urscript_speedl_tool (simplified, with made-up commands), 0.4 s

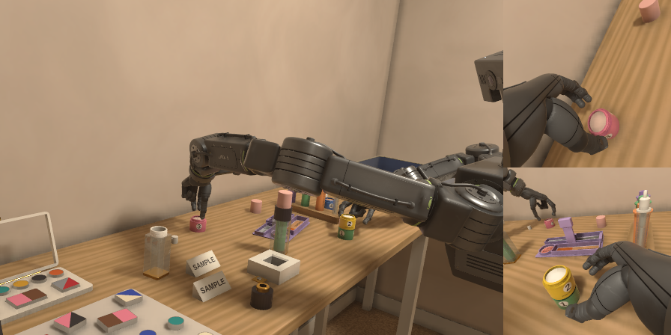R 315 386 1240, -43 62 -66, -83 1 55, 54, tips 13 6 105, 20 73 105, 5 73 105, -8 34 55, -17 33 50. L -96 380 1164, 0 100 -1, 32 -1 -95, 53, tips 13 -7 104, 20 -73 105, 5 -73 105, -8 -34 55, -18 -33 50. Base. Camera 432, 2 21 98, 100 -10 0

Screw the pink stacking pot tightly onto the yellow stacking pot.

right: speedl(in_tool([0.000, 0.001, 0.079, 0.00, 0.00, 0.00]), a=5)
right: rq_move(102)
right: set_thumb([0.000, -0.011, 0.001])
right: set_index([0.000, 0.002, 0.000])
right: set_middle([0.000, 0.002, 0.000])
right: set_ring([0.000, 0.002, 0.001])
right: set_little([0.000, 0.000, 0.000])
left: speedl(in_tool([-0.002, 0.000, 0.046, 0.00, 0.00, 0.00]), a=5)
left: rq_move(103)
left: set_thumb([-0.002, 0.016, 0.001])
left: set_index([0.000, -0.001, 0.000])
left: set_middle([0.000, -0.002, 0.000])
left: set_ring([0.000, 0.000, 0.000])
left: set_little([0.000, 0.000, 0.000])
set_base([0.000, 0.000, 0.000])
